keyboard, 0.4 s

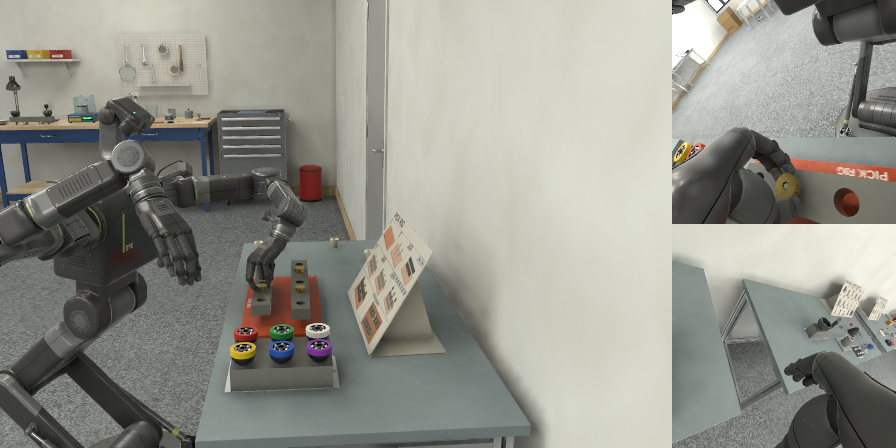R -304 386 1103, 0 100 1, 72 0 -70, 96, tips 15 -12 123, 21 106 124, 4 106 125, -13 107 122, -28 104 102. L -212 614 1616, 0 100 0, 74 0 67, 22, tips 14 -29 124, 24 -65 125, 6 -67 125, -10 -43 56, -22 -41 51. Base. Camera 706, 0 26 97, 100 1 0

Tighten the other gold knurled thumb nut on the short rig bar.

L> r1 s3 q22 z2 thumb 1 17 4 index 1 -8 2 middle 0 -7 2
